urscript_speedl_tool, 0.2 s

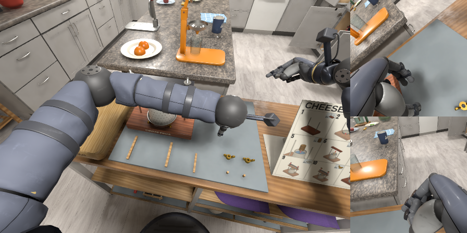R 341 327 459, -58 72 38, 55 0 83, 0, tips 21 44 80, 17 47 124, 6 43 75, -10 40 66, -22 39 60. L 163 446 318, 3 100 0, -23 0 -97, 40, tips 15 -18 124, 24 -72 125, 6 -74 125, -10 -41 66, -21 -39 60. Base. Head 2 51. Camera 597, 0 77 63, 100 0 0

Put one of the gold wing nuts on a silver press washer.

speedl(in_tool([0.000, 0.000, 0.000, 0.00, 0.00, 0.00]), a=5) # right
rq_move(255) # right
set_thumb([0.000, 0.000, 0.000]) # right
set_index([0.000, 0.000, 0.000]) # right
set_middle([0.000, 0.000, 0.000]) # right
set_ring([0.000, 0.000, 0.000]) # right
set_little([0.000, 0.000, 0.000]) # right
speedl(in_tool([0.138, 0.080, 0.156, -0.01, -0.04, -0.03]), a=5) # left
rq_move(163) # left
set_thumb([0.000, -0.005, 0.000]) # left
set_index([0.000, 0.009, 0.000]) # left
set_middle([0.000, 0.009, 0.000]) # left
set_ring([0.000, 0.007, -0.001]) # left
set_little([0.001, -0.004, 0.001]) # left
set_base([0.000, 0.000, 0.00])
set_head([0.00, 0.00])
